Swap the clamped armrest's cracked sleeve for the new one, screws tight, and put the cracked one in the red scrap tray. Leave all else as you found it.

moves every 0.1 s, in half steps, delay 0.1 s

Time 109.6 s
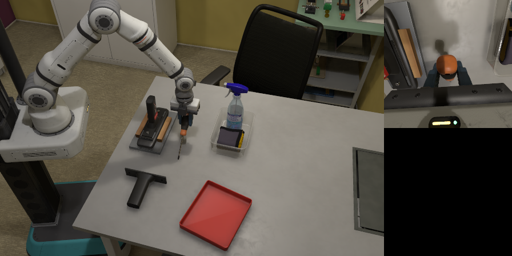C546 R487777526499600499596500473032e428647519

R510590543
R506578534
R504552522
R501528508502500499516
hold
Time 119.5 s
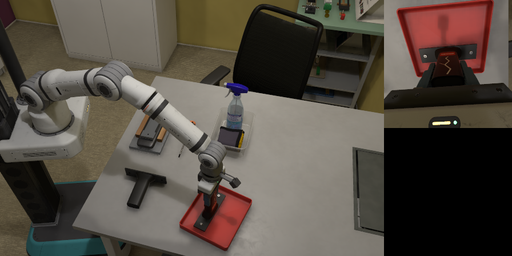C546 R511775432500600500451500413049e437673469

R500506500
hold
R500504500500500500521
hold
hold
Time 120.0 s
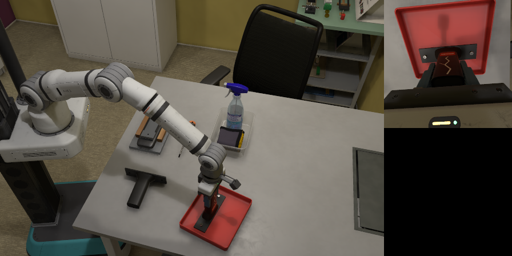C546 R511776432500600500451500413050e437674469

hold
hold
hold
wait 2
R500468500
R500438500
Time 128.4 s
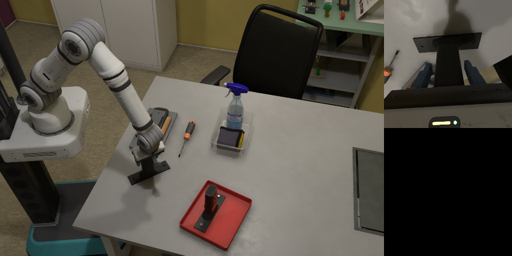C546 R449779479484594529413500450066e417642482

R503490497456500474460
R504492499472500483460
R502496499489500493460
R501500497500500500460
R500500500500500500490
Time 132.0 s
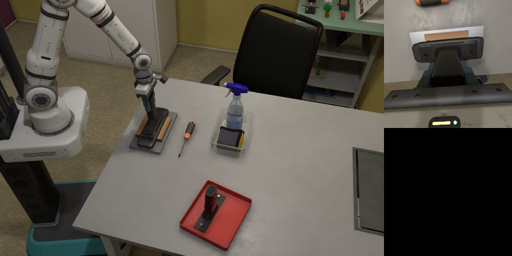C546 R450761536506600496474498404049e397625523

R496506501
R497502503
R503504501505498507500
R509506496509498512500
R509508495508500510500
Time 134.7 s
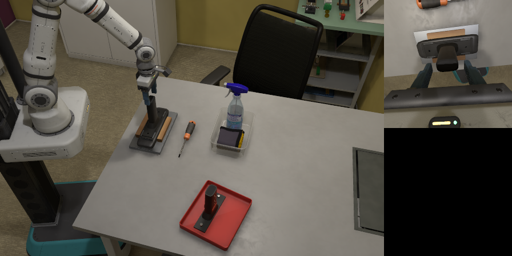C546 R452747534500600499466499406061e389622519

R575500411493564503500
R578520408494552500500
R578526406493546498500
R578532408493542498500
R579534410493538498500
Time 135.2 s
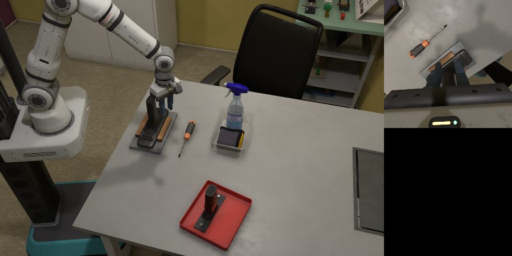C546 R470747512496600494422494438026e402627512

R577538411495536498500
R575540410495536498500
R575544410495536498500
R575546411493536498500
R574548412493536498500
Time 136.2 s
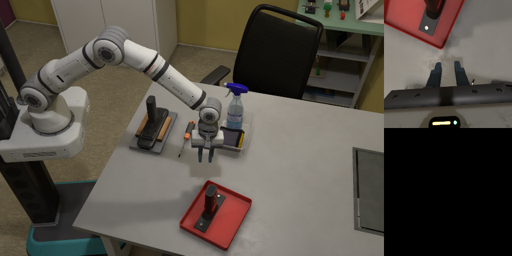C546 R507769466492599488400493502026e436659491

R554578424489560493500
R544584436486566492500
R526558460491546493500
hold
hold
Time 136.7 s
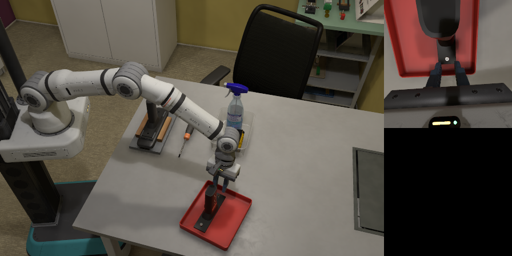C546 R519787449490598484412499548026e447684482

hold
R503502501500500500500
hold
hold
R494530496
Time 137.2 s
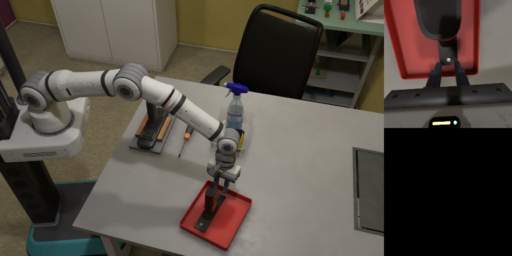C546 R520787449491598484413500549026e447685482

R490554491
R492552490
R498524494
R499506498
hold
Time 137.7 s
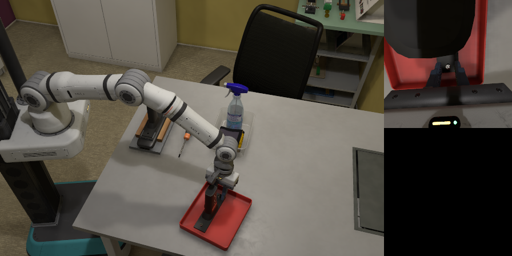C546 R518795447491598484413500549026e448689481

hold
R500500500498500501497
hold
R500500500500500500500
R497498499500500500497
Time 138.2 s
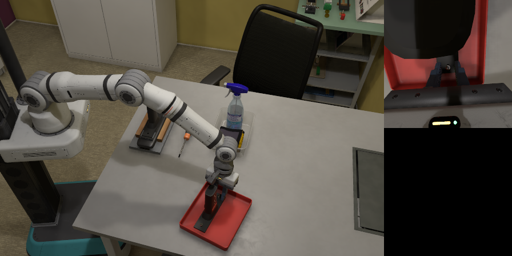C546 R518796447490598483413500549023e448690481

R497498499
R500498500500500500497
hold
R500500500500500500497
hold
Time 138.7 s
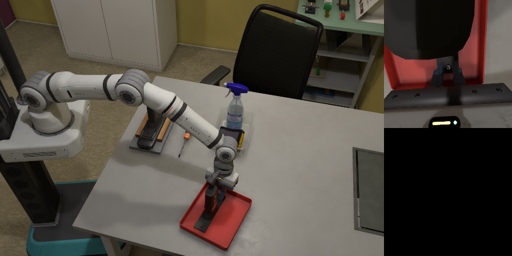C546 R518795447490598483413500549017e448689481

R500500500500500500497
hold
R500500500500500500497
hold
hold
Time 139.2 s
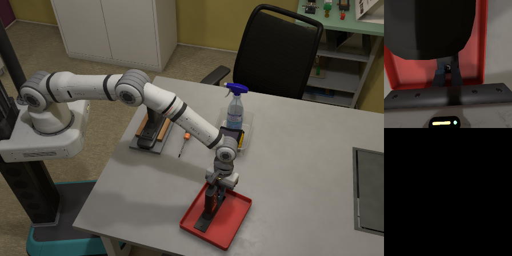C546 R518796447490598483413500549010e448689481

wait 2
R498494501500500500495
R498488501
R500480500
R501472504
R509452529500498500500
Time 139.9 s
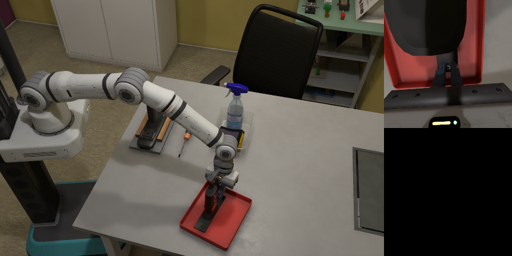C546 R518793447490598483413500549010e448688481

R513436557500494500500
R507436585500492500500
R492450597500494500500
R477462603500494500500
R467468605502494499500
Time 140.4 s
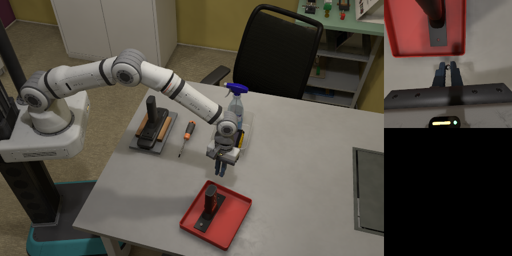C546 R519780465492598482410500544010e446676490

R463474604503494501500
R458476604501496502500
R455480602501496502500
R451482602500496500500
R448484599500496500500
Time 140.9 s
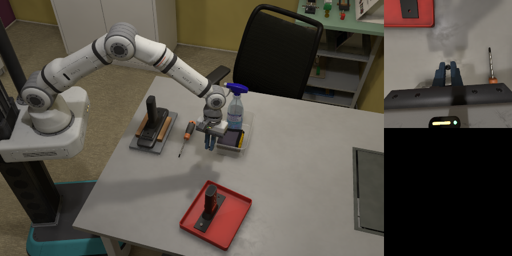C546 R509773491492598482408500540010e440661504

R443486599500496500500
R443488597503496501500
R440490596503496501500
R437492594501496502500
R433494594500496500500
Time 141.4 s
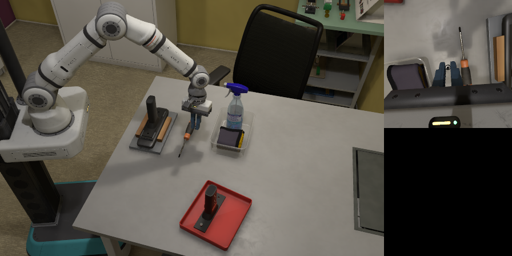C546 R495770516493598482407500537010e432651517

R432496590500496500500
R428500587501496502500
R426504586501494502500
R422506583
R418512576500494500500
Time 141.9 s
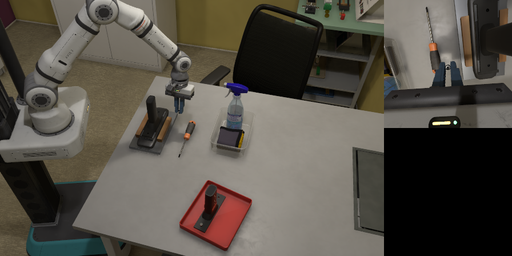C546 R477770539494598481405500533010e423644530

R414520567501494502500
R413538546501492502500
R418546527503492501500
R446534510
hold
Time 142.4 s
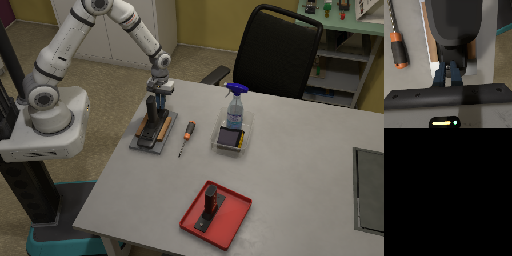C546 R456778552495598481404500527010e416641540

R497502499500500500500
hold
hold
R500506500
R499512498
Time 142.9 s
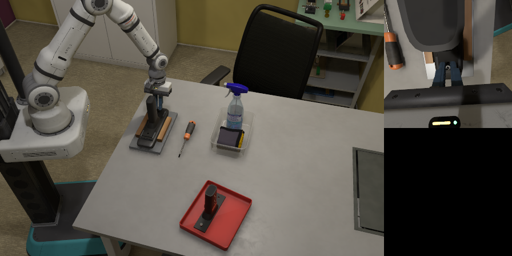C546 R455779552495598481404500527010e416641541

R499516498
R499514498
R500514500
R500512500
R500510500
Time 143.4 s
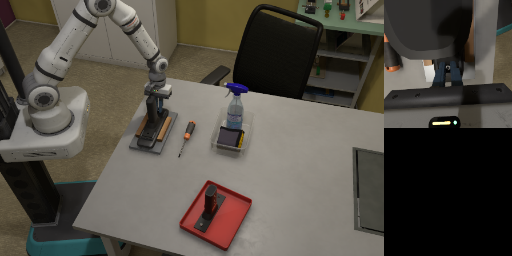C546 R455783551495598481404500527010e418643542

R500506500
R500504500
hold
hold
R500504500500500500510
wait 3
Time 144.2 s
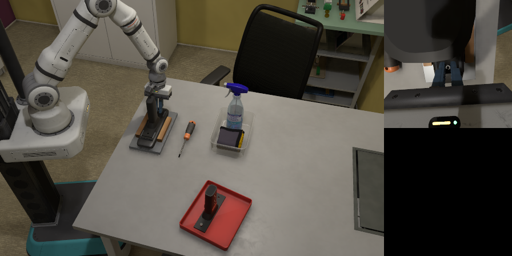C546 R455783551495598481404500527015e418644542

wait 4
R497496499
R498482501500500500505
R502458506
R504434509500498500506
R505408507501488502500
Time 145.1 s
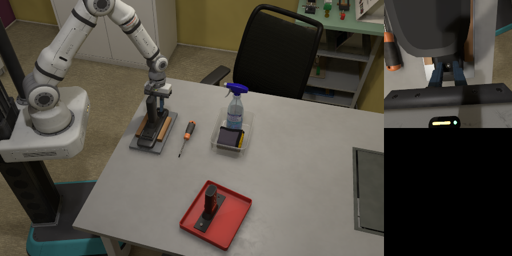C546 R455780552495598481404500527023e416642541

R503390501503476503500
R505380490506466504500
R507384478507460506500
R517406455507446508500
R527432430509434507500
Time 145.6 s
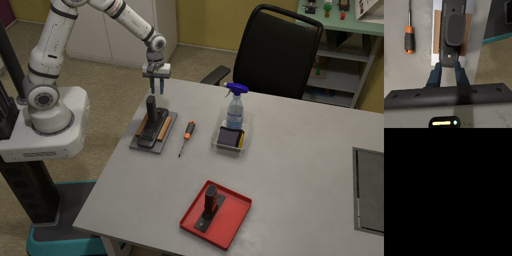C546 R457753551496599484400497505026e400629532

R535458406509430507500
R537478394508432505500
R537496390508436503500
R538506387507442502500
R538514385504446500500
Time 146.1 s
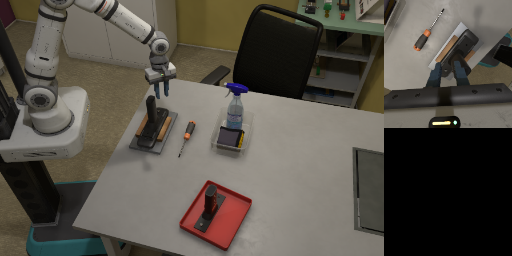C546 R464743528498600491414494449026e396624519

R538518385504450500500
R537520388504452500500
R538520387504452499500
R537524388504454499500
R537526388501454497500
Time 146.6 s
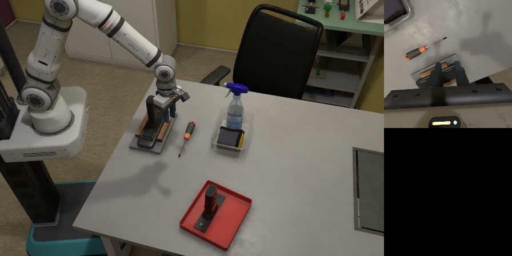C546 R473747499501600497444498417026e403627507

R537528390501456497500
R537528390503456497500
R537530390503456497500
R537530388503454497500
R535532390503454497500
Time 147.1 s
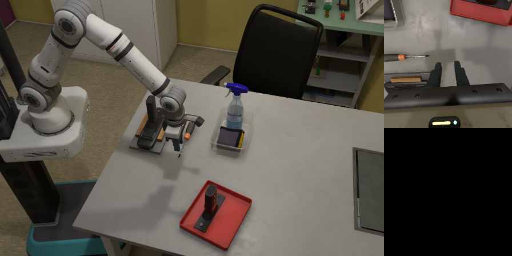C546 R482754471503600502480502402026e413635492

R535534390502452495500
R536538392502450495500
R537542394502450495500
R536546397502448493500
R536548397501444491500
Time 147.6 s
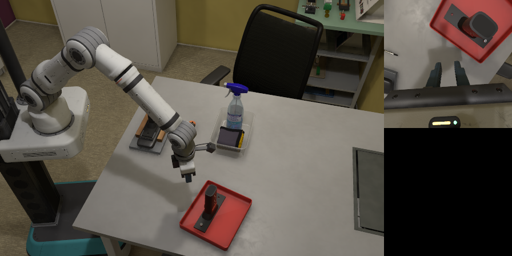C546 R491763443505600507522506403026e422650475

R535554401503438490500
R534566408502430489500
R530584427503420484500
R524588450502416482500
R514562475500444489500
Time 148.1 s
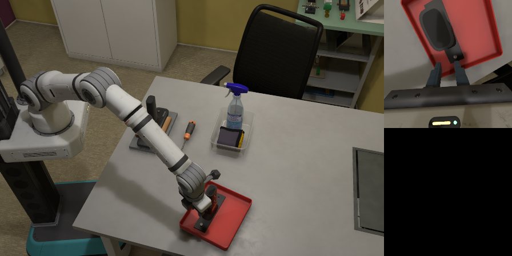C546 R499779419508599514572504431026e429673458

R505524492500476494500
hold
hold
hold
R504530509
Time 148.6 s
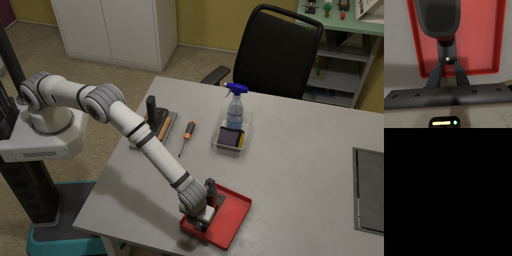C546 R501787416510598517588500452026e431682454

R506554517
R506552515
R502526506
hold
R500502500
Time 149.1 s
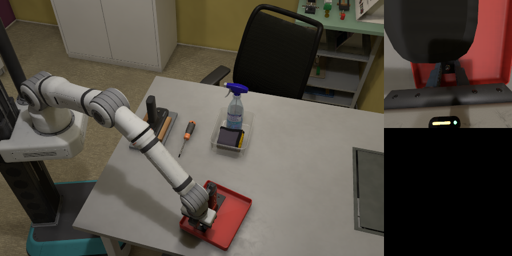C546 R502795418510598517588500452026e433686454

hold
R500500500499500503497
hold
R500500500500500500500
R500498500500500500497
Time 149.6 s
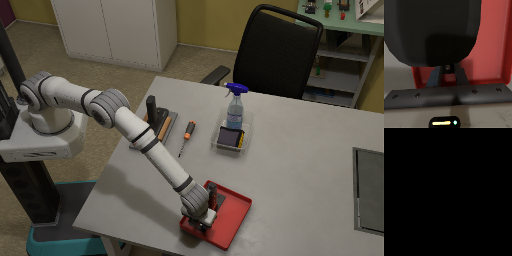C546 R502796418509598516587500452023e434687454

hold
R500500500500500500497
hold
R498500501500500500497
hold
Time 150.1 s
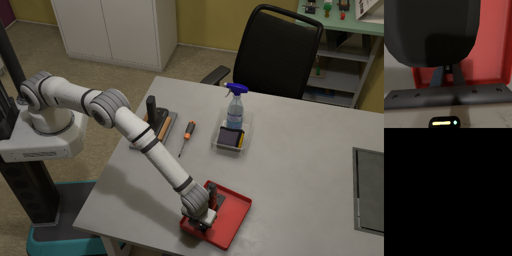C546 R502796418509598516587500452017e433687454

R500498500500500500497
R500500500
R500500500500500500497
hold
hold
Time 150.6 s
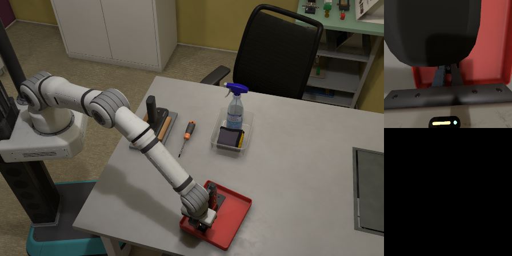C546 R502795418509598516588500452010e433687454

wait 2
R500494500500500500495
R500488500
R500480500
R497472503
R487448516500498500500
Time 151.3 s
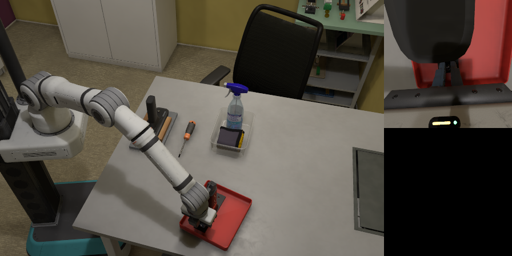C546 R502793418509598516588500452010e433685454

R472426534500494500500
R457426557500492500500
R450442577500492500500
R446460589501492502500
R444468594501494502500
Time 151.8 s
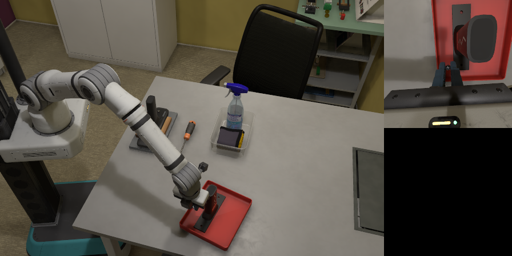C546 R495779429509598516590499455010e427666462

R442474595501494502500
R444478596502494499500
R444480596502494499500
R444484596501496502500
R445486598501496502500
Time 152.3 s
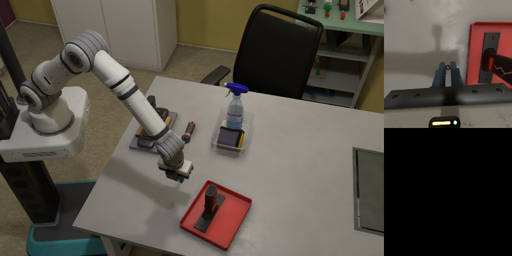C546 R481772453508598517592499460010e420647475

R445490598501496502500
R445492598500494500500
R445492598
R445496598501494502500
R445498598
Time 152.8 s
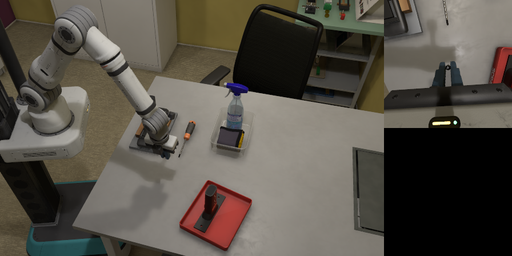C546 R467770478507598516593499464010e412636488

R446502600503494501500
R446506600502494499500
R448512599502494499500
R450520598500494500500
R456538592501492502500
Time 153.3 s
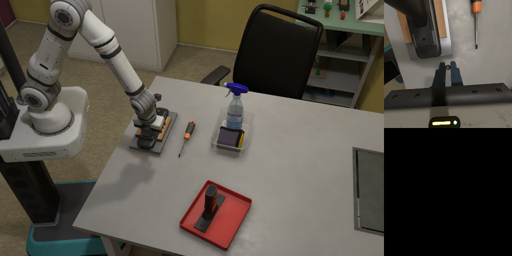C546 R454771503506598517595500468010e407631501

R463550578501490502500
R479538546
hold
R498500501
hold
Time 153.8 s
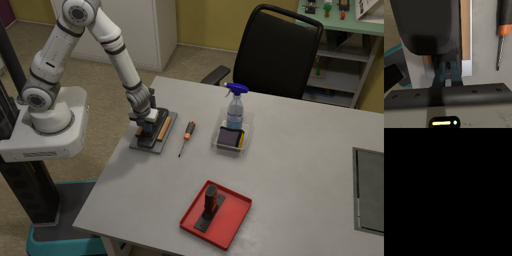C546 R447779519504598517596501473010e413633509

hold
R499506503
R498512505
R498516505
R499516503
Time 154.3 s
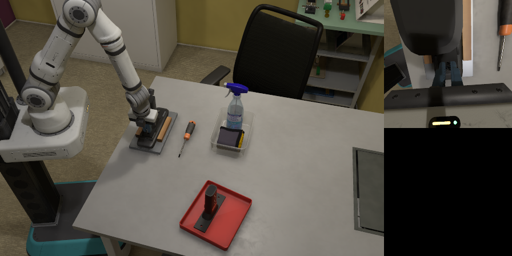C546 R446780520504598517596501473010e414634510

R500514500
R500512500
R500510500
R500508500
hold
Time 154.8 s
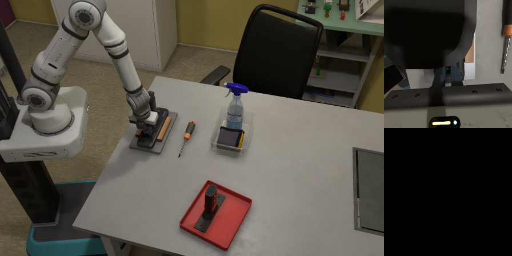C546 R446783520504598518596501473010e417636510

hold
R500504500500500500510
R500504500500500500509
hold
hold
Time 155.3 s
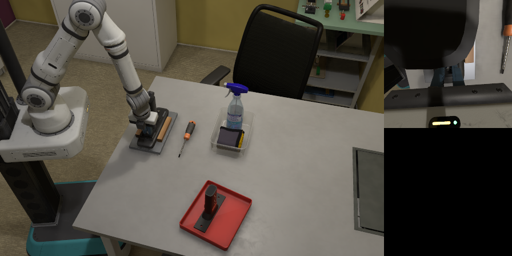C546 R446783520504598517596500473019e417636510

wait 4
R500494500
R500482500500500500505
R500458496
R500440489500500500531
R516440485492500501500
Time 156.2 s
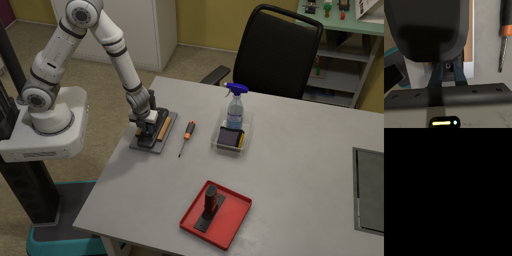C546 R446780520504598517596501473024e413634510

R533450481481500505500
R548458480475500507500
R563464485471500509500
R586472502465500509500
R605486524460500509500
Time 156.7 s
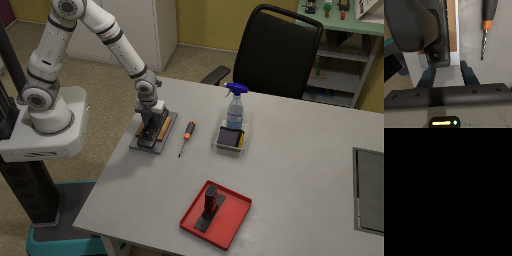C546 R455767515500600502596501474050e406629512

R612500541460500509500
R601512552465500509500
R592524561467500508500
R583534571464500507500
R572544577462500508500
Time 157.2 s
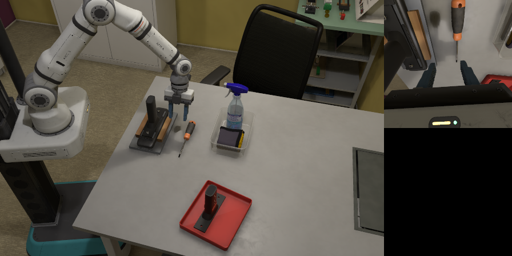C546 R481767525491595471596501474050e424644527

R550556575460500509500
R522572569457500510500
R502562551462500508500
R495534527
R498506505494500500500
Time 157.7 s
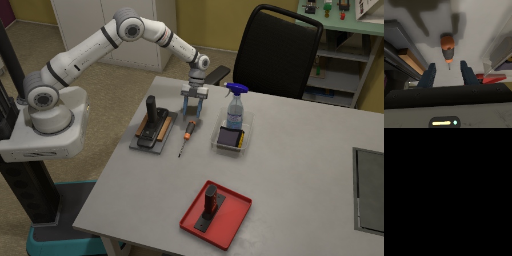C546 R492782542483578440596500473050e439673548

R499498496500500500500
R500502500
hold
hold
hold
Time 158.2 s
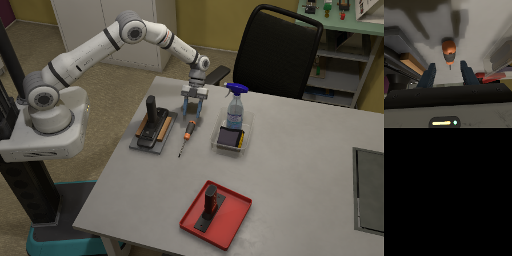C546 R491783543483576438596500473050e439675550

R500498500
R499498498
hold
hold
hold
R504508494500502500500
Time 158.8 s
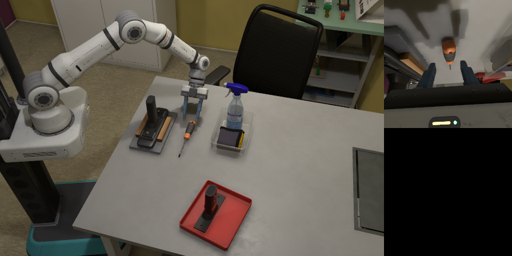C546 R491783543483577438596500473050e439675550

R508518488500506500500
R506534481
R498544477
R491550478
R492548479
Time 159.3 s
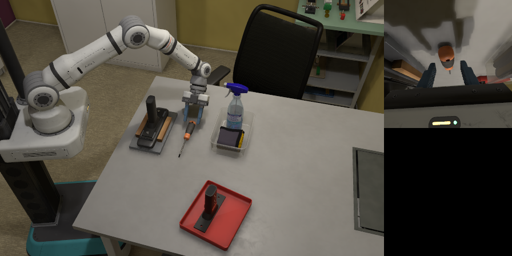C546 R492790539481576438596500471050e442680548

R495538482
R498522488
R499508496
hold
hold
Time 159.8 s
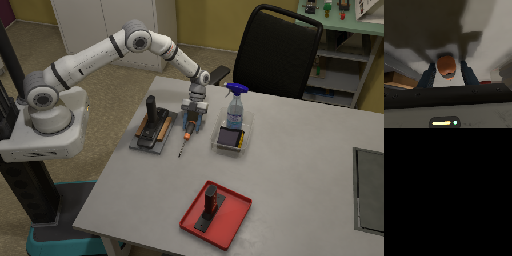C546 R491797536481576438596500471050e444684547

R500500500500500500495
hold
hold
R500500500500500500495
hold
R500500500500500500495
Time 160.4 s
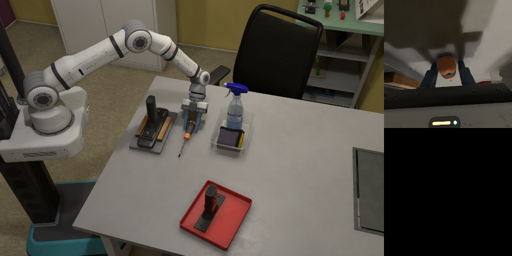C546 R491797536481576438596500471040e444684547

hold
R500500500500500500495
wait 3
R500500500500500500495
hold
hold
R497468497521494516500
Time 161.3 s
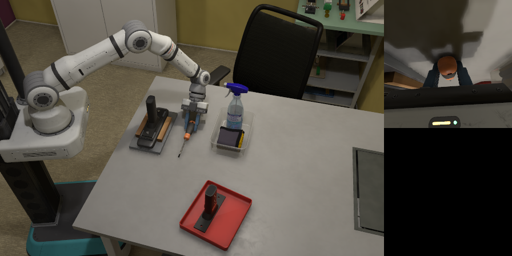C546 R491797536481576438596500471033e444684547

R491436493541486529500
R487414482552482536500
R482416475554480535500
R481418467555478533500
R477418457558478529500
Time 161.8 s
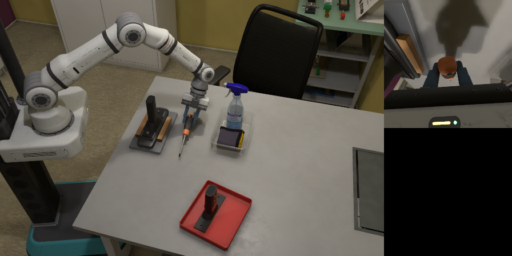C546 R488783533469587462595528487033e441669536

R473418450559478525500
R474422448559478520500
R474428448560478516500
R476434447561478513500
R477444451562478511500
